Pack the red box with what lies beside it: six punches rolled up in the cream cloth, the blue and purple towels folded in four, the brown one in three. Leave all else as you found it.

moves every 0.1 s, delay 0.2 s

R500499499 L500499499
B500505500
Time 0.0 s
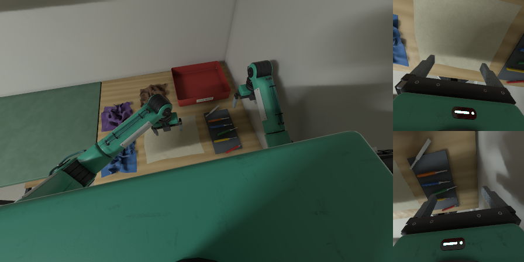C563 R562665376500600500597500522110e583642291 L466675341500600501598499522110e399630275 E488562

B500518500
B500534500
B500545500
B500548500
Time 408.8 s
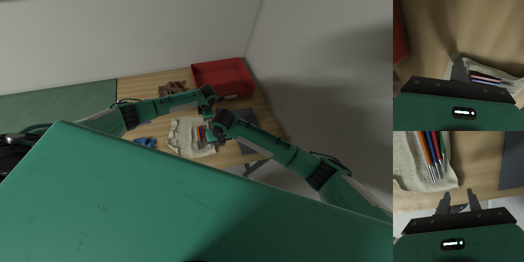C562 R523675324500600500598500521040e603624276 L513694372500600500521500402000e431622330 E518562

hold
L500500499
L500499499
L501496500
L501494500
L501490500
L500488499500500500517
L499486497
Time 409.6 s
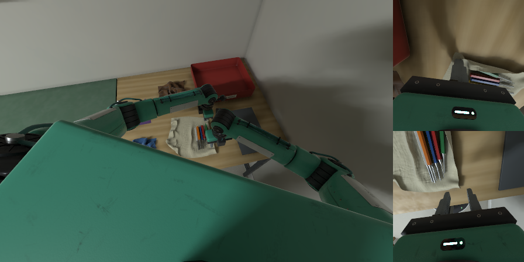C562 R523675324500600500598500521040e602624276 L514693372500600500521500402000e431622330 E518562

L497487495500500500521
L495488495
L494490494500500500511
L494492494
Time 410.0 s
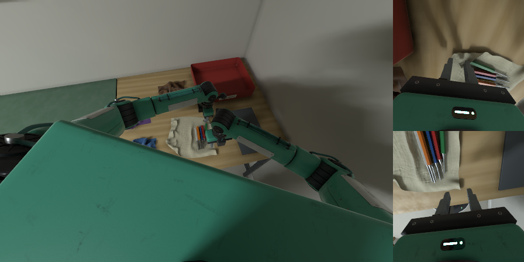C562 R523675324500600500598500521040e602624276 L513688371500600500521500402033e429620331 E518562

L496494495
L498497497
L499499498
hold
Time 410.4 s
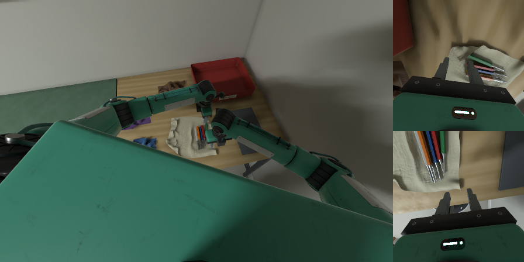C562 R523675324500600500598500521040e603624276 L511684369500600500521500402044e426620330 E518562

hold
R500500499 L500499499500497500500
R500501499 L501499499500494500500
R500502498 L501499500500491500500
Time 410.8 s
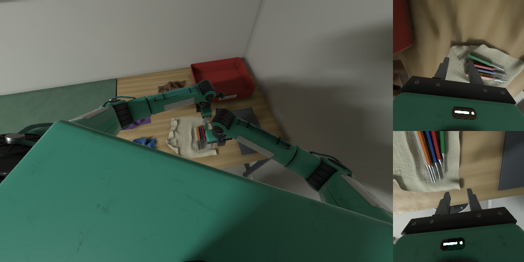C562 R523675324500600500598500521040e602624276 L510684369500600500521500402044e426620330 E518562

R500502498 L501499500500490500500
R500503498 L501499499500489500500
R500503498 L501499499500488500500
R500503498 L501499500500487500500
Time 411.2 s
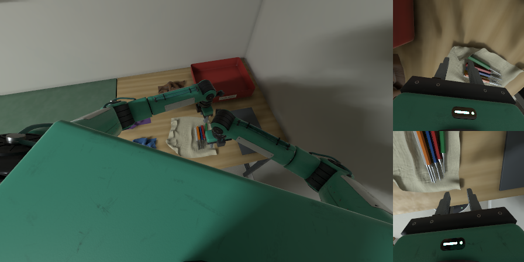C562 R523676324500600500598500521040e602625276 L511684369500600500534500406044e426621330 E518562

R500504499 L502499500500486500500
R500504499 L502499500500485500500
R500504498 L502499500500484500500
R500504498 L501499500500483500500
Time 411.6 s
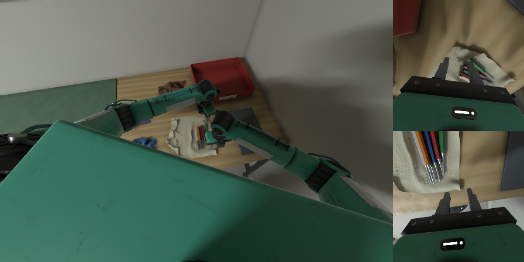C562 R523678323500600500598500521040e602625275 L511684370500600500552500415044e428623328 E518562

R500504498 L501499500500483500500
R499504498 L502499500501483500500
R500505498 L503499500501482500500
R500505498 L502499500500482500500
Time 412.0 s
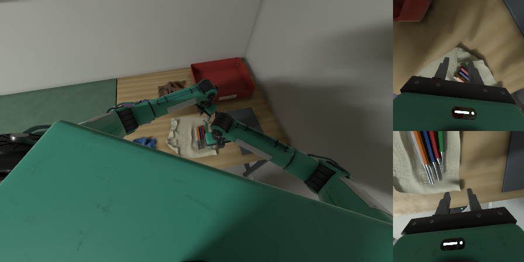C562 R523680323500600500598500521040e602626274 L512684370500600500572499430044e429625327 E518562

R500505498 L501499500500482501500
R500505498 L502500500500482501500
R500505499 L502499500500482500500
R500505498 L502499500500482500500e505502498
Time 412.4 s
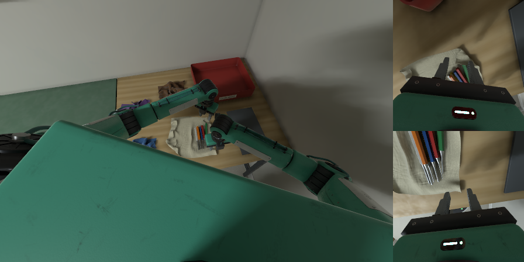C562 R523683323500600500598500521040e602627274 L513684371500600500588500452044e431627325 E518562

R499504498 L502499500501483500500
R500504498 L502499500501484500500
R500504498 L501499500500484500500
R500504498 L501499500500484500500
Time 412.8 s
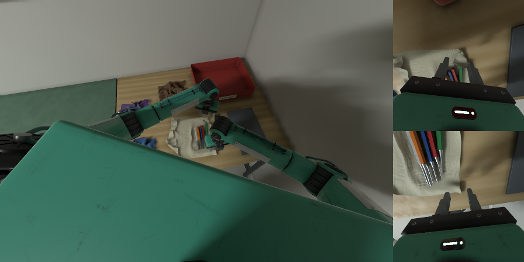C562 R523685322500600500598500521040e601627273 L514684371500600500597500477044e433628323 E518562

R500504498 L502499500500485500500
R500503499 L502499500500486500500
R500503499 L501499500500487500500
R499503499 L501499499501489500500
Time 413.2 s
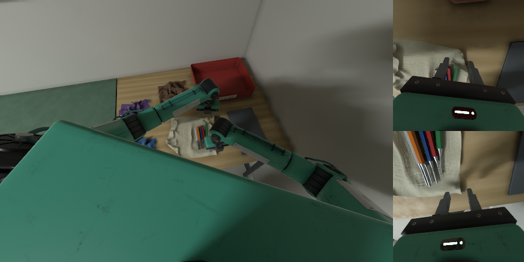C562 R523687322500600500598500521040e601628272 L514684372500600500600500500044e435630321 E518562

R499502498 L501499499501490500500
R500501499 L501499499500491500500
R501501499 L501499500500493500500
L500499500500496500500
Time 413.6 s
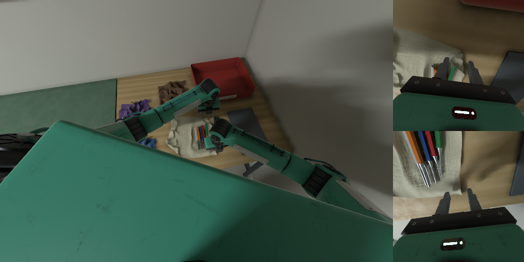C562 R522688322500600500598500521040e601628272 L515684372500600500599500516044e437632319 E518562

R500500499
hold
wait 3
R500502499 L499503499
R499504499 L498508498500500500504
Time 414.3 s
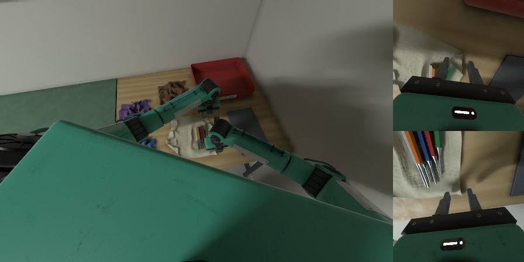C562 R523689322500600500598500521040e601629272 L515684372501600500598500521044e438632319 E518562

R499507498 L497512497
R499508498 L497513497
R499507498 L497512497
R499505499 L498510497500500500493
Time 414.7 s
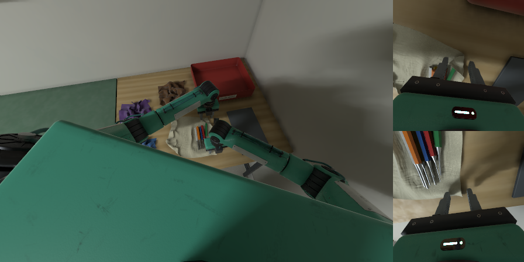C562 R522691321500600500598500521040e600629271 L514687372500600500598500521048e437633318 E518562

R500503499 L500506498
L502501499500500500486
L503498500
L503498500501500500492
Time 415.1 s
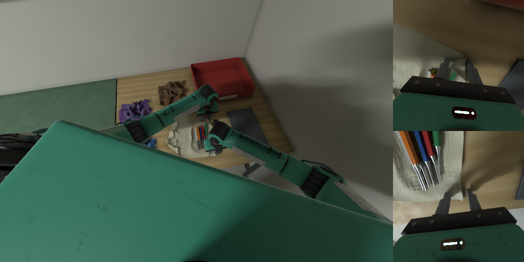C562 R522693321500600500598500521040e600630271 L514692371500600499598500521033e437634317 E518562

L503499499
L503499499500500500492
L503498500
L503498500500500500492
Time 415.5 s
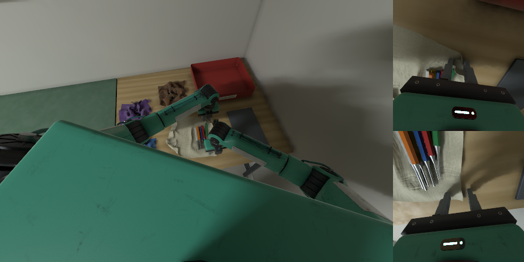C562 R522693321500600500598500521040e600630271 L515692371500600500598500521017e438634317 E518562

L503499499
L502499499500500500495
L502499500500500500492
L502499500
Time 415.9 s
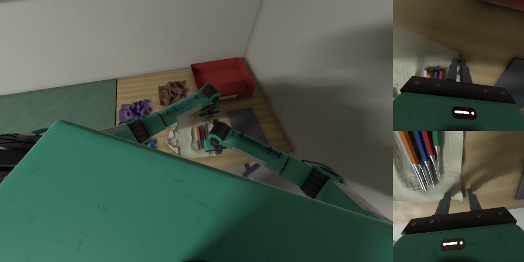C562 R522693321500600500598500521040e600630271 L516692371500600500598500521002e440634317 E518562

hold
L501499499
hold
hold
hold
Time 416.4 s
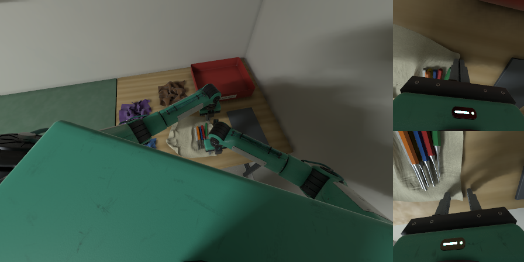C562 R522693321500600500598500521040e600630271 L517692372500600500598500521002e440633318 E518562

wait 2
R500500499
R500502499
R500503499
R500502499
R500502499
R500502499500500500492
